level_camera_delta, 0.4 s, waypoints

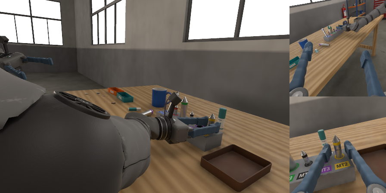R 217 213 510, 92 6 39, 39 1 -92, 34. L -446 84 725, 95 13 -30, -33 37 -87, 124. Camera 286, 1 25 97, 100 -5 0

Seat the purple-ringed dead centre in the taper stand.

R485496497500500498508 L500500500
